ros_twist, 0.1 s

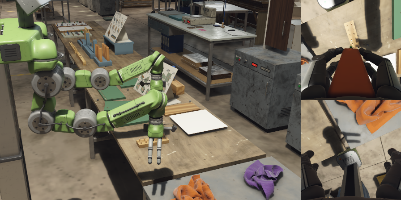R 495 -291 193, 0 2 -100, -41 -91 -2, 126, tips 18 -92 134, 18 93 134, -18 92 134, -18 -93 134. L 645 78 250, 0 0 -100, 35 94 0, 35, tips 18 26 146, 18 -25 146, -18 -26 146, -18 25 146. Base. Camera 15 -1501 988, 33 86 -39, 94 -35 0

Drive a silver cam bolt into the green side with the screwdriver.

right_twist: {linear: {x: 0.000, y: 0.000, z: 0.000}, angular: {x: 0.00, y: 0.00, z: 0.00}}
right_gripper: {position: 0.126}
right_thumb: {thumb_x: 0.000, thumb_y: 0.000, thumb_z: 0.000}
right_index: {index_x: 0.000, index_y: 0.000, index_z: 0.000}
right_middle: {middle_x: 0.000, middle_y: 0.000, middle_z: 0.000}
right_ring: {ring_x: 0.000, ring_y: 0.000, ring_z: 0.000}
left_twist: {linear: {x: -0.002, y: 0.009, z: -0.134}, angular: {x: -0.02, y: -0.04, z: 0.07}}
left_gripper: {position: 0.020}
left_thumb: {thumb_x: 0.000, thumb_y: 0.000, thumb_z: 0.000}
left_index: {index_x: 0.000, index_y: 0.000, index_z: 0.000}
left_middle: {middle_x: 0.000, middle_y: 0.000, middle_z: 0.000}
left_ring: {ring_x: 0.000, ring_y: 0.000, ring_z: 0.000}
cmd_vel: {linear: {x: 0.000, y: 0.000}, angular: {z: 0.00}}
